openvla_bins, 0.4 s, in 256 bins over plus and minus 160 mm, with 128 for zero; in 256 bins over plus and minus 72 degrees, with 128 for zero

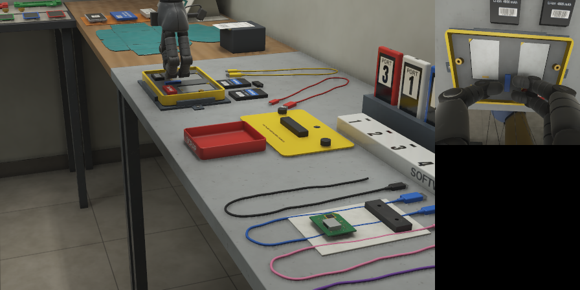R -106 -168 1440, 0 93 37, 32 35 -88, 14, tips 0 -19 159, 15 18 160, -15 17 160. Base. Camera 1278, -1 -93 -37

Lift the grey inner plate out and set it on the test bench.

129 135 131 128 128 128 24 128 128 128 128 128 128 128 128 128 128 128 128
